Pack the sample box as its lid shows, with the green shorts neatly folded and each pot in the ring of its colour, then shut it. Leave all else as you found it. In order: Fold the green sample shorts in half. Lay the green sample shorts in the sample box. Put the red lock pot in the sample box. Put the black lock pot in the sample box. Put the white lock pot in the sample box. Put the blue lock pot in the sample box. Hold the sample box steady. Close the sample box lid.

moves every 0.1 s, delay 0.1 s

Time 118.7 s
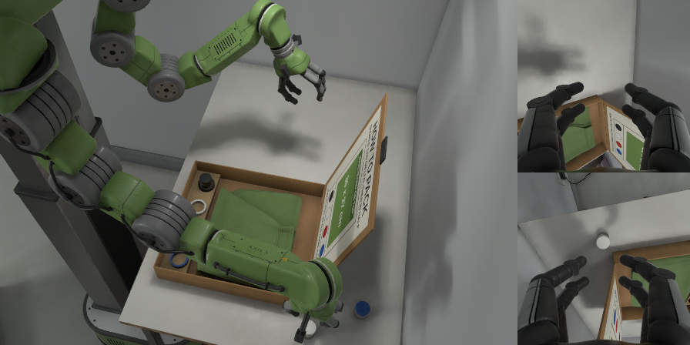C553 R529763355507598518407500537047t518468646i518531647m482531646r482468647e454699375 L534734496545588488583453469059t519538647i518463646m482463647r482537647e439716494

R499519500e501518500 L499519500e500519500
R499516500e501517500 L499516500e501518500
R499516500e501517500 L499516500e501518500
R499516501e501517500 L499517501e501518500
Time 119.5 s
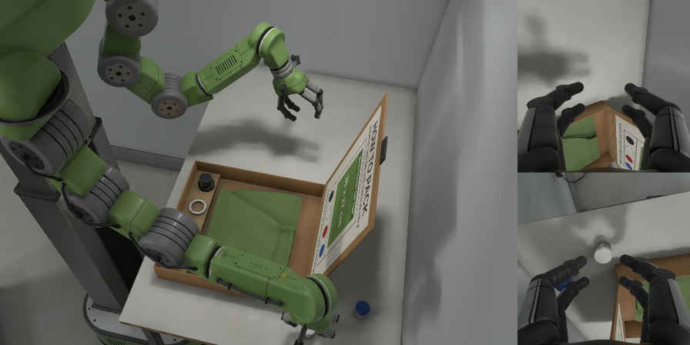C553 R529779355507598518407500537047t518468646i518531647m482531646r482468647e454715375 L534750495545588488583453469059t519538647i518463646m482463647r482537647e439733494

R499509500e501515500 L499509501e503515500
hold
hold
hold
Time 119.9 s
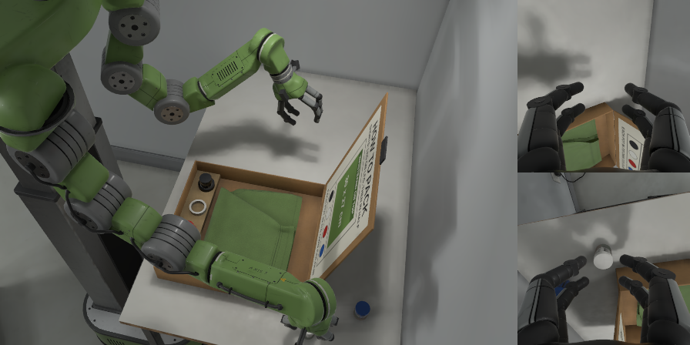C553 R529783355508598518407500537047t518468646i518531647m482531646r482468647e454722375 L534754496546588489583453469059t519538647i518463646m482463647r482537647e440738494

hold
hold
R499502501t500504500i500495500m500495500r500505500
R499505501 L499500500
R500507501t500504500
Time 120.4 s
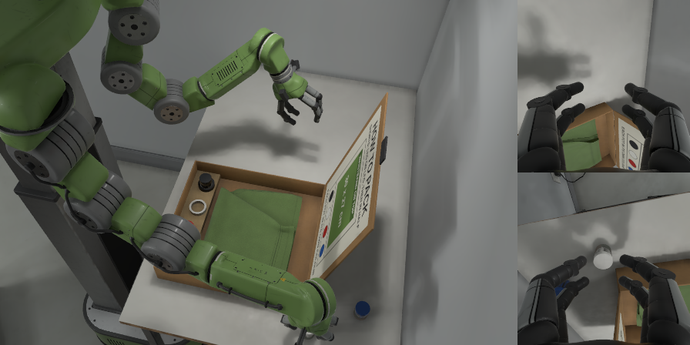C553 R529784355507598518407500537045t518469646i518530647m482530646r482469647e454721375 L534754496545588489583453469059t519538647i518463646m482463647r482537647e440738494

R500509501t500503499i500495499m500496499r500505499
R499512501t500501500i500499500m500499500r500501500
R499512501500501500500t500503500i500495499m500495499r500505499
R499511501t500500501i500502501m500501501r500499501
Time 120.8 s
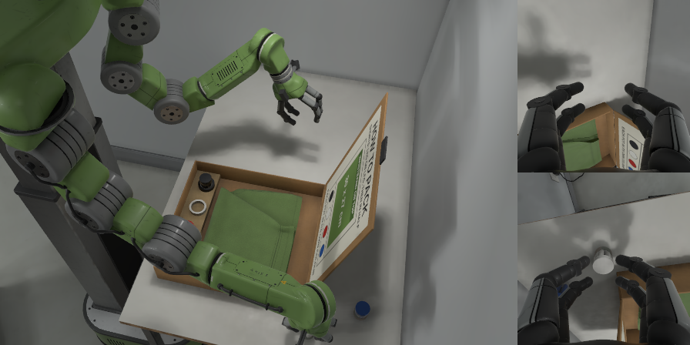C553 R529787355507598518407500537035t518473646i518525646m482526646r482474646e454722375 L534754496545588489583453469059t519538647i518463646m482463647r482537647e440738494

R500510501500500500500
R500508501
R499505500i500501500r500499500
R498503500
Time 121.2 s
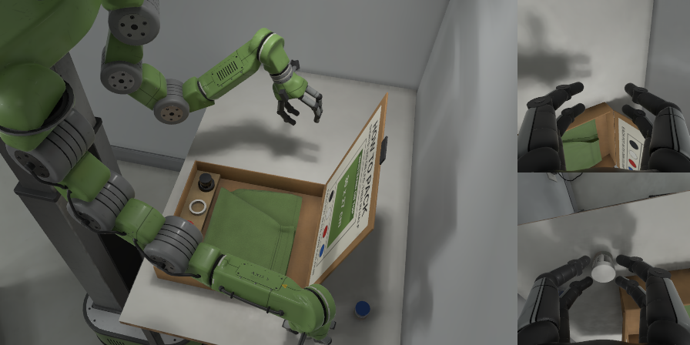C553 R530792355507598518407500538036t518474647i518526647m482526647r482474647e455723375 L534754496545588489583453469059t519538647i518463646m482463647r482537647e440738494

hold
hold
Rt500503500i500497500m500497500r500503500
Rt500505500i500495500m500495500r500505500
Rt500505500i500495500m500495500r500505500
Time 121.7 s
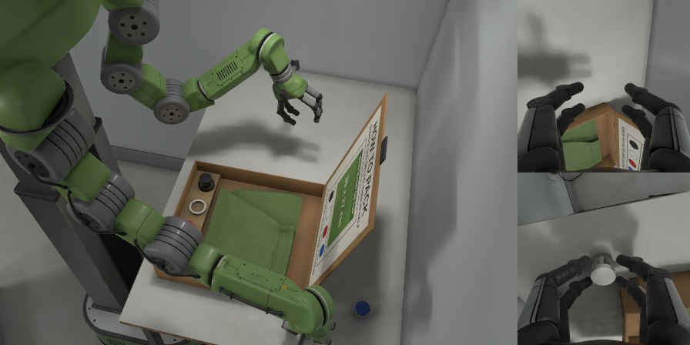C553 R530793355507598518407500538035t518474647i518526647m482526647r482474647e455723375 L534754496545588489583453469059t519538647i518463646m482463647r482537647e440738494

Rt500505500i500494500m500494500r500505500
Rt500505500i500494500m500494500r500505500
Rt500505500i500494500m500494500r500505500
Rt500505500i500494500m500494500r500505500
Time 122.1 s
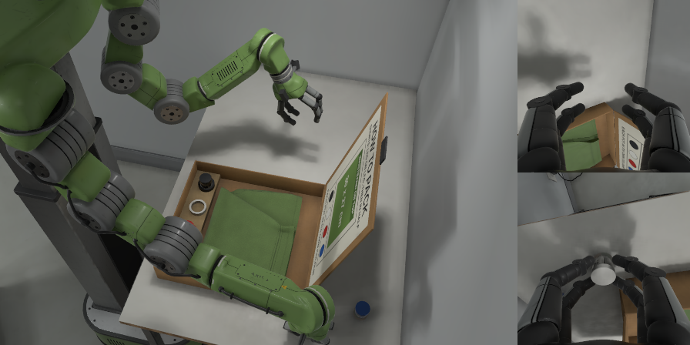C553 R530793355507598518407500538024t518480647i518520647m482520647r482480647e455723375 L534754496545588489583453469059t519538647i518463646m482463647r482537647e440738494

Rt500501500i500494500m500499500r500506500
Rt500503498i500496498m500495498r500504498
Rt500507497i500490496m500489496r500510496
Rt500512495i500485493m500483493r500515493
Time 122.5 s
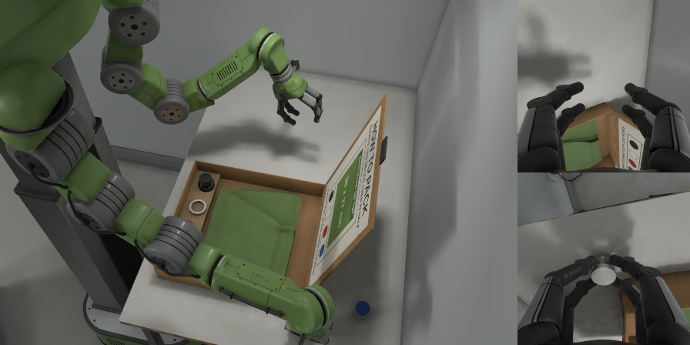C553 R530793355507598518407500538016t518483647i518516648m482517647r482484647e455723375 L534754496545588489583453469059t519538647i518463646m482463647r482537647e440738494

Ri500484493m500483493r500516493
hold
hold
hold
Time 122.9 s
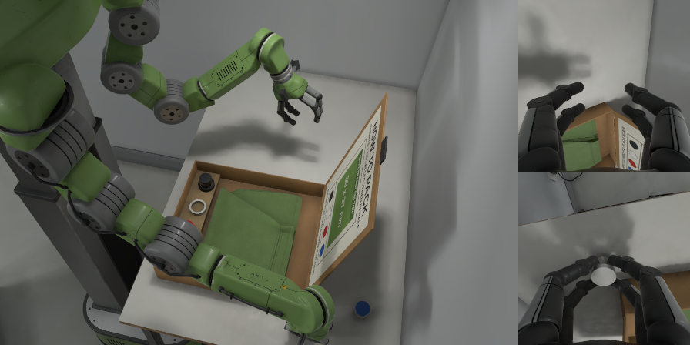C553 R530793355507598518407500538013t519485646i518514646m482514646r482485646e455723375 L534754496545588489583453469059t519538647i518463646m482463647r482537647e440738494

hold
R499493500
R498486499500501500500
R497484499500502500500
R496485499
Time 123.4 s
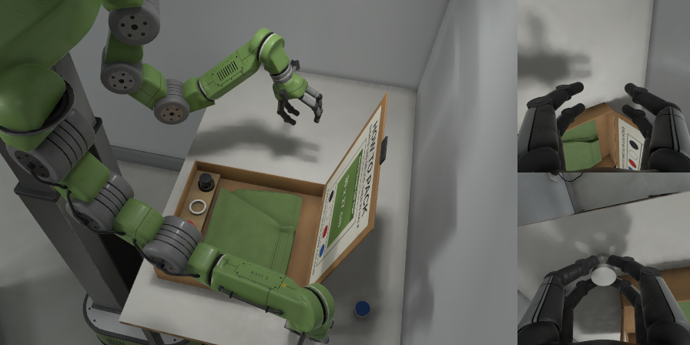C553 R529791355507598518408500538013t519485646i518514646m482514646r482485646e454723375 L534754496545588489583453469059t519538647i518463646m482463647r482537647e440738494

R495485500500501500500
R495485501500502500500
R494485502500503500500
R491486503500505501500
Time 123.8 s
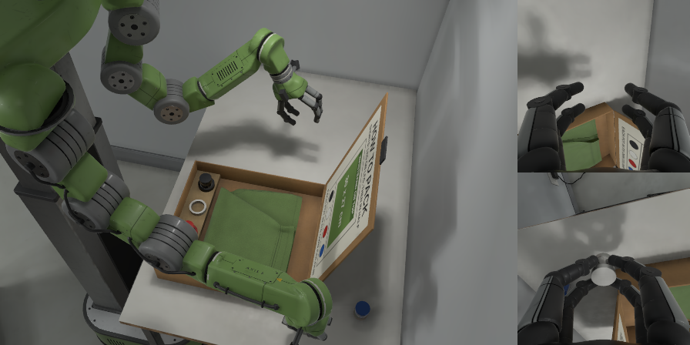C553 R528783355508598517409500542013t519485646i518514646m482514646r482485646e452723376 L534754496545588489583453469059t519538647i518463646m482463647r482537647e440738494

R487485505500506501500
R483485507500507500500
R480485509500507500500
R477486510500508500500
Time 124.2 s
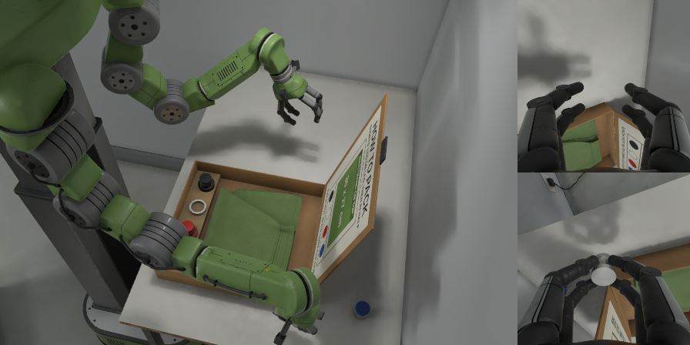C553 R522777357510598516414500550013t519485646i518514646m482514646r482485646e447724378 L534754496545588489583453469059t519538647i518463646m482463647r482537647e440738494

R476490512500508500500
R476493513501509501500
R478496515501510501500
R479498518500511501500
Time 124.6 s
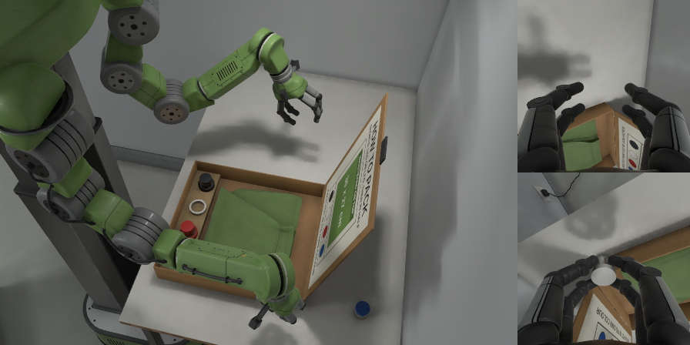C553 R512773363512598515421500561013t519485646i518514646m482514646r482485646e436727383 L534754496545588488583453469059t519538647i518463646m482463647r482537647e440738494

R479498523500511501500
R479498527500511500500
R479499530500512500500
R479499534501512500500
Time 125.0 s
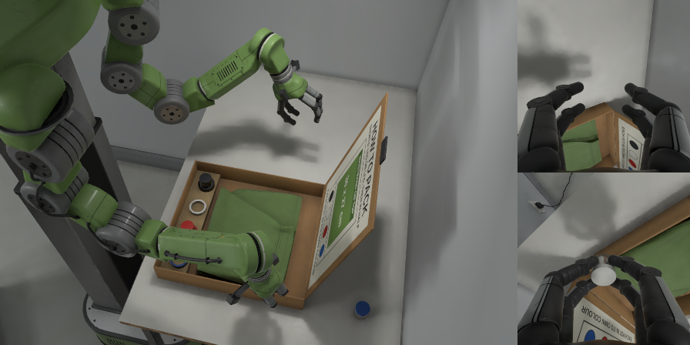C553 R503772373514598512433501574013t519485646i518514646m482514646r482485646e425731390 L534754496545588489583453469059t519538647i518463646m482463647r482537647e440738494

R480499536501512500500
R480499537500513501500
R479499536500513501500
R478500536501513500500
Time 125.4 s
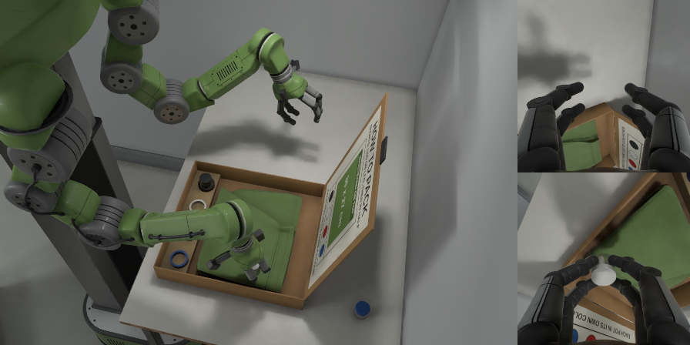C553 R495772389516598509449501586013t519485646i518514646m482514646r482485646e414734395 L534754496545588489583453469059t519538647i518463646m482463647r482537647e440738494

R478500534501513500500
R477500533501513500500
R477500532501513501500
R477501532501513501500
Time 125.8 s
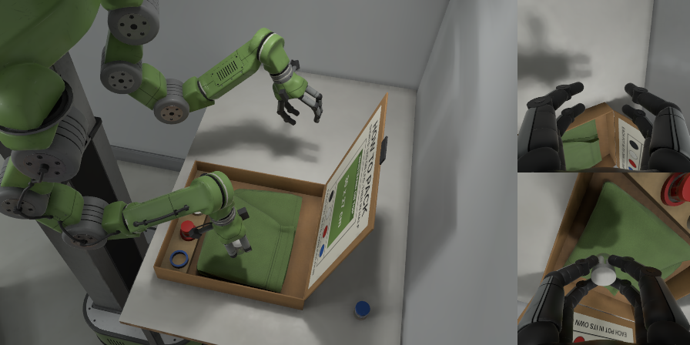C553 R485772405518598505467501594013t519485646i518514646m482514646r482485646e402736397 L534754496545588488583453469059t519538647i518463646m482463647r482537647e440738494

R478500531501513500500
R478501529501512500500
R479501528501511500500
R480501527500511500500
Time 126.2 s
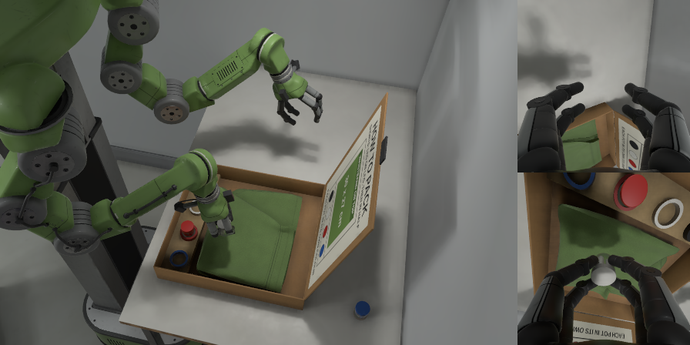C553 R476772418519598502486500599013t519485646i518514646m482514646r482485646e396737394 L534754496545588488583453469059t519538647i518463646m482463647r482537647e440738494

R481501525500511501500
R482501523501510501500
R484501521501509500500
R485501519501509500500
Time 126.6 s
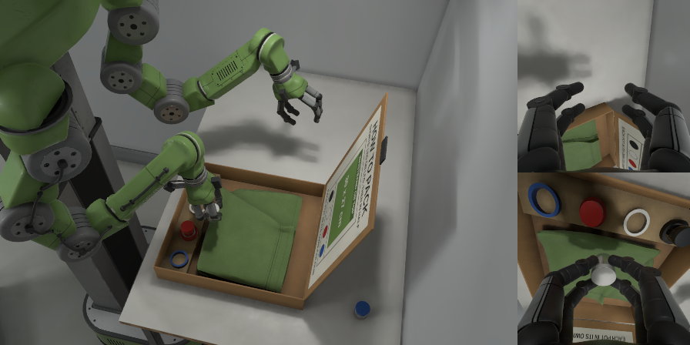C553 R468773429519598499502501600013t519485646i518514646m482514646r482485646e396738390 L534754496545588488583453469059t519538647i518463646m482463647r482537647e440738494

R486501517501508500500
R487502515500507500500
R488503513500506500500
R489505512501505501500i501484493m501485493r501515494
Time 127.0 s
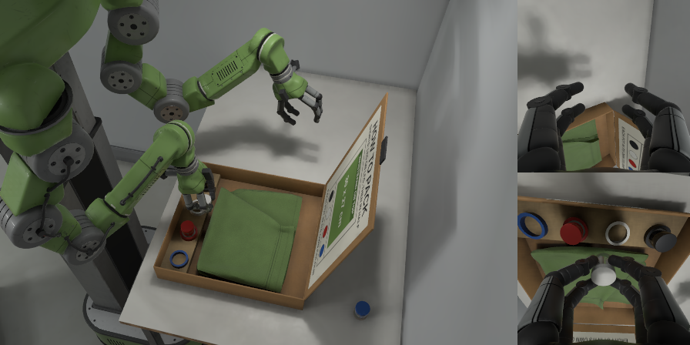C553 R463774436519598497514501599013t519485646i518514646m482514646r482485646e398739389 L534754496545588488583453469059t519538647i518463646m482463647r482537647e440738494

R490507510501504501500
R491509509500503500500i501484493m501485494r501515494
R492511508500503500500
R492511508500504500500
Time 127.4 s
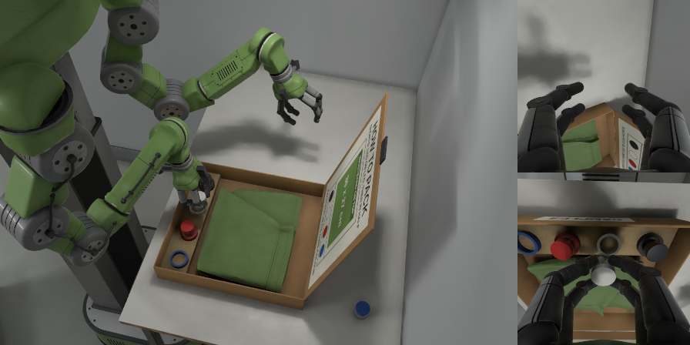C553 R459777440518598496519500598013t519485646i518514646m482514646r482485646e399740389 L534754496545588488583453469059t519538647i518463646m482463647r482537647e440738494

R492511507500503500500
R493510506500502500500
R496506504501502500500i501484493m501485494r501515494
Ri501484493m501485494r501515494
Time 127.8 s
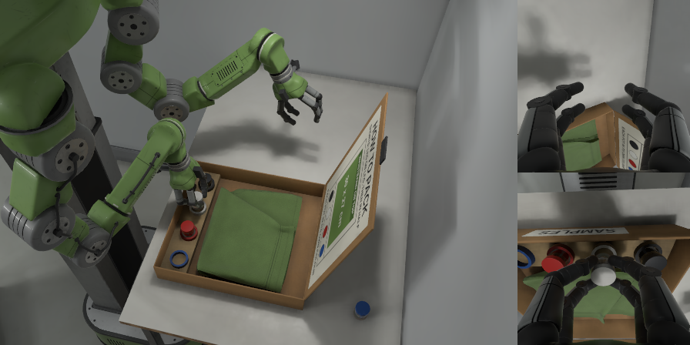C553 R456782444518598495524501597013t519485646i518514646m482514646r482485646e400742388 L534754496545588488583453469059t519538647i518463646m482463647r482537647e440738494

Ri501484493m501485494r501515494
Ri501484493m501485494r501515494
Ri501484493m501486494r501515494
Ri501484493m501486494r501515494
R498500500i501484493m501486494r501515494
R498501499i501484493m501485494r501515494
R499502499i501484493m501486494r501515494
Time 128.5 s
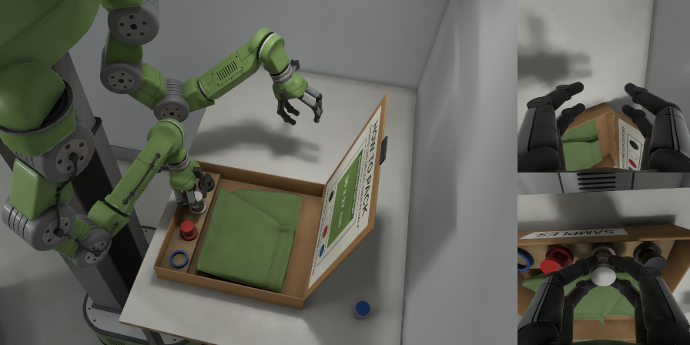C553 R456782444518598495525500597013t519485646i518514646m482514646r482485646e400742388 L534754496545588488583453469059t519538647i518463646m482463647r482537647e440738494

R499502499i501484493m501486494r501515494
R498503500i501484493m501486494r501515494
R499504500t499510496i501484493m502486494r502515494
R499504500i502484493m502486494r502515494
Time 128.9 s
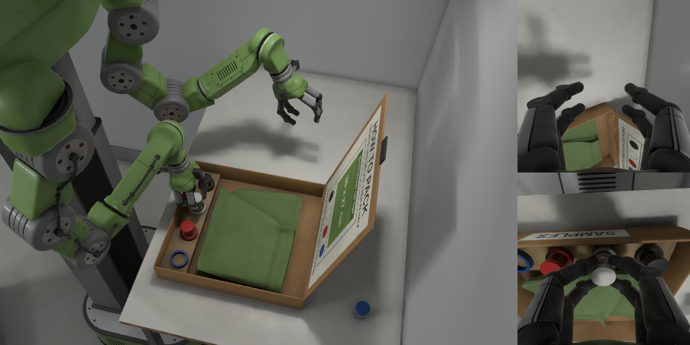C553 R456783444518598495525500597013t519485646i518514646m482514646r482485646e399742388 L534754496545588488583453469059t519538647i518463646m482463647r482537647e440738494

R499505500i502484493m502486494r502515494
R499505500i502484493m502486494r502515494
R500505500i502484493m502486494r502515494
R499504499i502484493m502486494r502515494
